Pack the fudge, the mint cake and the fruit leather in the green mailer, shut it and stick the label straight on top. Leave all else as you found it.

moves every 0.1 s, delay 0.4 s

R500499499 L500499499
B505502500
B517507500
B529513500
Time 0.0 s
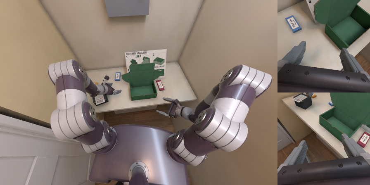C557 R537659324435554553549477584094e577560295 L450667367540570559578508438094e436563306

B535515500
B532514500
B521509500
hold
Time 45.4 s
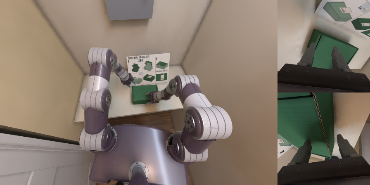C558 R516692355451581531506539408071e545582308 L480675380533593517587463533046e458565329

L459511461501478488500
L459512462503477488500
L459512462504477488500
L461510461506477488500
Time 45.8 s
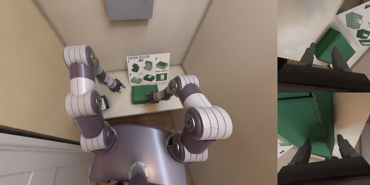C557 R516692355451581532506539408071e545582308 L461673365539588528568452556046e443559320

L462508459509477489500
L464505458513477491500
L465503457516476492500
L468502458517477493500
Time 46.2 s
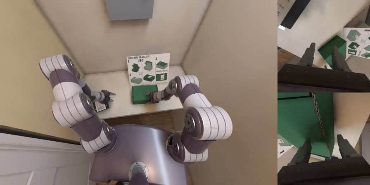C557 R516692355451581532506539408071e546582308 L442678348542578545535440571046e423564311

L471501462516480494500
L478500471512485495500
L486500480508490497500
L494500490504494499500
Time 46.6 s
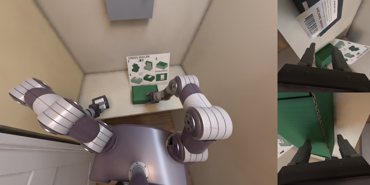C557 R516692355451581532506539408071e546582308 L426681330533561572500424565046e400577290

hold
hold
hold
R500491498 L500506507
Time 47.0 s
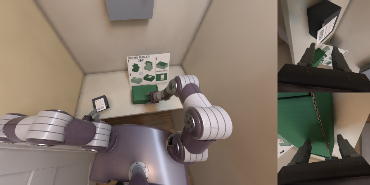C557 R516692355451581532506539408071e546582308 L416681317518544588481414547046e390588265

R502481501498500500500 L499513515500501500500
R509477516494501501500 L499518520
R518478530489502500500 L500519522500501500500
R523474538489501497500 L503514521
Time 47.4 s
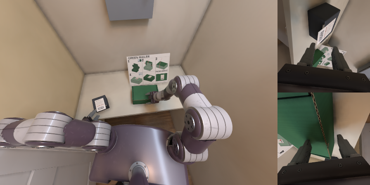C557 R516692355451581532506539408071e546582308 L415681316516543589480413545046e390589263

R525469539491500495500 L504508516
R527468533489499494500 L503504507
R527470523486500493500
R524476514487501494500
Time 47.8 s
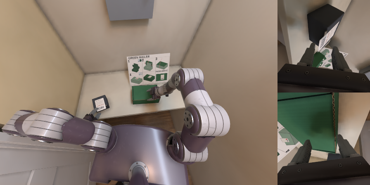C557 R520684362452584525504531405070e548575314 L415689325518542589480413546046e389597275

R518484507490501496500
R510492502494500498500
R504497500
hold
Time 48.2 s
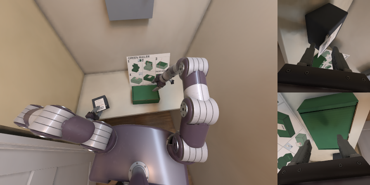C558 R531671375459591510507514401070e552570320 L415691329518543589480413546046e390599279

hold
hold
hold
hold
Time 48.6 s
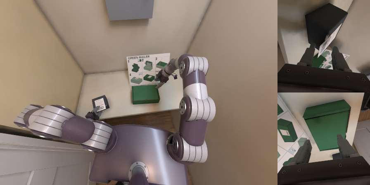C557 R536667377463593501506503400070e553571322 L415691329518543589480413546046e390599280

R502499498 L502498498
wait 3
R501500499500500500460 L500499499500500500460
R501500499500500500460 L501499499500500500460
R501499499500500500460 L501499499500500500472
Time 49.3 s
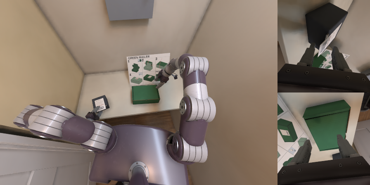C557 R536667377463593501506503400070e553571322 L416691329518543589480413546046e390599279

R501499499500500500469 L501500499
hold
hold
hold
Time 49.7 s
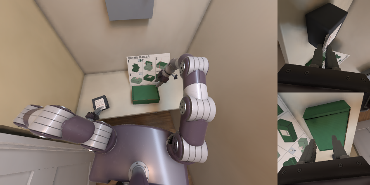C557 R536667377463593501506503400019e553571322 L415690329517542589481413545003e390598279

hold
hold
hold
L502503498
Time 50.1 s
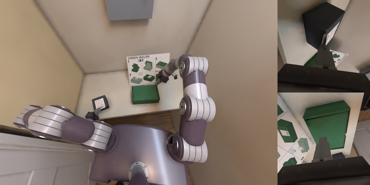C557 R536667377463593501506503400000e553571322 L415690329517540590481412543001e390599279

Re500500499 L501497500e499491506
L500489502
L499479505
L498473509
L498469510
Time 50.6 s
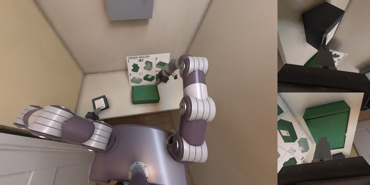C557 R536667377463593501506503400000e553571322 L415690329517540590481412543000e390599279

L501467510500501501500
L519473514498504503500
L538481518495508505500
L549485521494510506500
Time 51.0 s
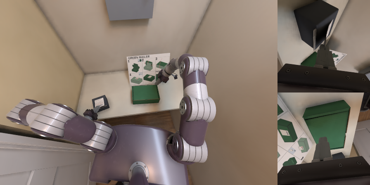C557 R536667377463593501506503400000e553571322 L414682332518543589480413546000e392589283

L553487522495511506500
L555489521495511506500
L555491519496510505500
L556492518498509504500
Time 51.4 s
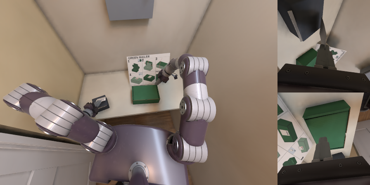C557 R536667377463593501506503400000e553571322 L425670340522549584489415552000e408571296

L556493517499508503500
L557495515500507501500
R500499499 L558496514502507500500
L558497514503506500500
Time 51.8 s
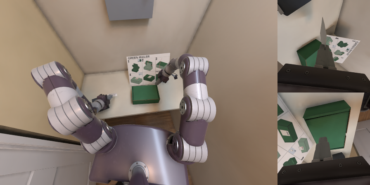C558 R536667377463593501506503400000e553571322 L445666348528557577503419558000e425564306

L559498514503506499500
L559499513503504496500e545508505
L557500513504502494500e544512506
L553502513504499492500
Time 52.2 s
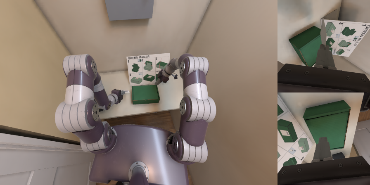C558 R536667377463593501506503400000e553571322 L470664356535558574511419558000e449562312

L548503512504497490500
L536502509503497490500
L523501506502498493500
L511501502
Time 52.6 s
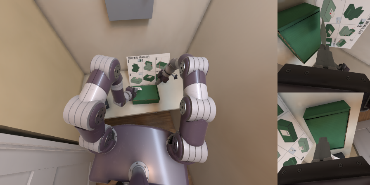C557 R535667377463593501506503400000e553571322 L496664362541552575510416553000e470565314

L503500500
hold
hold
hold
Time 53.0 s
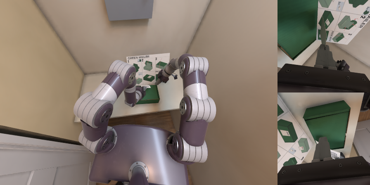C558 R535667377463593501506503400000e552571322 L513666367544543578497413550000e482572314

hold
R499499499 L498499499
hold
hold
R499499499
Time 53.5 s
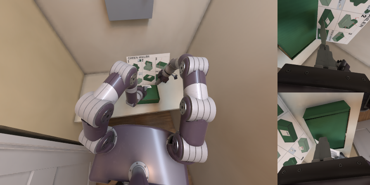C558 R535667377463593501506503400000e552571322 L513666367545543578497413550000e482572314

hold
L500501499
L499508499
L498515497
L497518496
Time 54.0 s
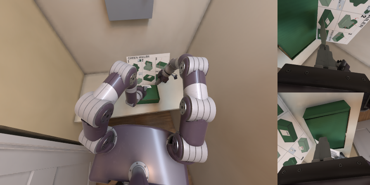C558 R535667377463593501506503400000e552571322 L513666367545543578497413550000e482572314

L497519494
L499517492
R498500498 L500515490
R491505496 L500513490
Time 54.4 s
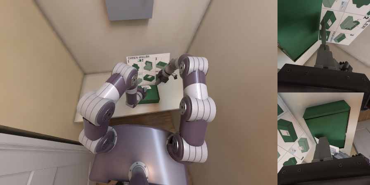C558 R535667377463593501506503400000e552571322 L512670366545543578497413550000e483575316

R482511494 L500514491
R472517492 L500515492
R465521491501499500500 L499515493
R462523491 L499514494
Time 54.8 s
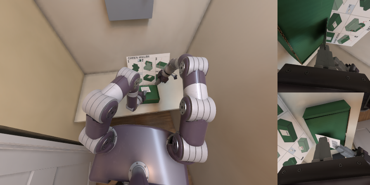C558 R534667377463593501506503400000e552571322 L512678363545543578497413550000e485583317

R464524490 L499512495
R471523492500500500500 L500507497
R480522494
R489519497
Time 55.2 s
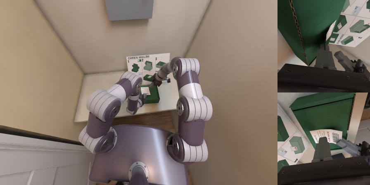C558 R522676374463593501507504400000e546573323 L512685360545543579497413549000e488590318

R496514499
R499507499
hold
hold
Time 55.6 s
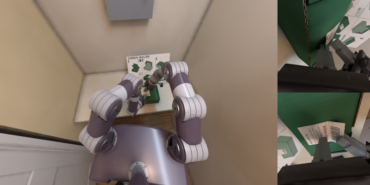C558 R510687371463593500508503400000e538581325 L512687360545543579497413549000e489594318

hold
hold
R499501499
R499501502
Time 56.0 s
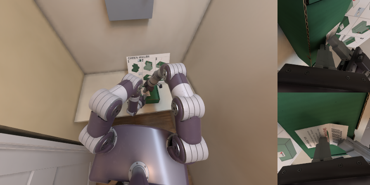C557 R510689371463593501507504400000e538583326 L512688360545543579496413549000e489594319

R499501508
R498501513
R498500516
R498500516
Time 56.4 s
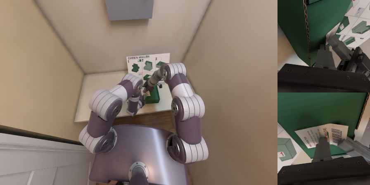C557 R510689372463593500508503400000e537583326 L512688360545543579496413549000e489594319

R499500515
R498500515
R498500514
R498500510
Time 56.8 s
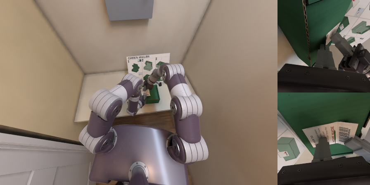C557 R509689377463593500508503400000e537585328 L512688360544543579496413549000e489594319

hold
hold
R500500500
hold
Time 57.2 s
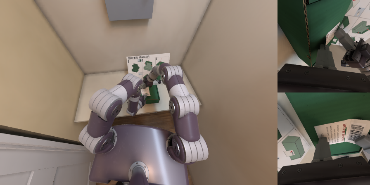C557 R509688383463593500508503400000e537590330 L512688360545543579496413549000e489594318

L500499499500500500516
hold
hold
hold
L497501495
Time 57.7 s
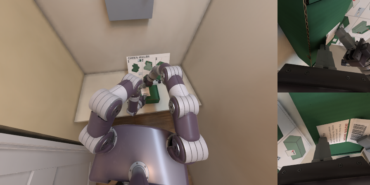C557 R509688384463593500507503400000e537591330 L512688360545543579496413549000e489594319

L494497490
L487495486
L481494485
R500497495500499500500 L475490490
R501492487 L468484497
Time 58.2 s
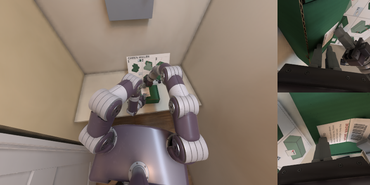C557 R509688384463593500507504400000e537591330 L512687360545542579496413548015e489593319

R502489476 L466479502
R503492463 L467479504
R503497458 L472482503
R503502461 L480487502
